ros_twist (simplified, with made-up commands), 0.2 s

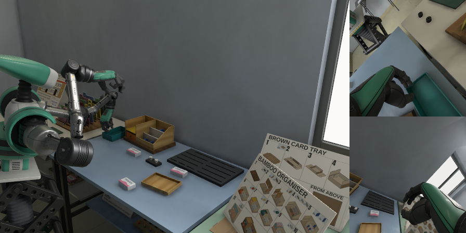R 400 -267 1255, 50 0 -87, 87 1 50, 18, tips 15 30 124, 24 63 125, 7 63 125, -10 41 66, -21 39 59. L 568 352 843, 36 4 -93, 89 28 36, 18, tips 15 -30 125, 23 -64 126, 7 -64 125, -10 -41 66, -21 -39 59. Base. Camera -58 -1500 1605, 49 81 -33, 86 -51 1

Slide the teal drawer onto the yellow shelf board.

right_twist: {linear: {x: 0.000, y: 0.000, z: 0.000}, angular: {x: 0.00, y: 0.00, z: 0.00}}
right_gripper: {position: 0.018}
right_thumb: {thumb_x: 0.000, thumb_y: 0.000, thumb_z: 0.000}
right_index: {index_x: 0.000, index_y: 0.000, index_z: 0.000}
right_middle: {middle_x: 0.000, middle_y: 0.000, middle_z: 0.000}
right_ring: {ring_x: 0.000, ring_y: 0.000, ring_z: 0.000}
right_little: {little_x: 0.000, little_y: 0.000, little_z: 0.000}
left_twist: {linear: {x: -0.033, y: 0.041, z: -0.030}, angular: {x: -0.09, y: 0.76, z: 0.22}}
left_gripper: {position: 0.019}
left_thumb: {thumb_x: 0.000, thumb_y: 0.000, thumb_z: 0.000}
left_index: {index_x: 0.000, index_y: 0.000, index_z: 0.000}
left_middle: {middle_x: 0.000, middle_y: 0.000, middle_z: 0.000}
left_ring: {ring_x: 0.000, ring_y: 0.000, ring_z: 0.000}
left_little: {little_x: 0.000, little_y: 0.000, little_z: 0.000}
cmd_vel: {linear: {x: 0.000, y: 0.000}, angular: {z: 0.00}}
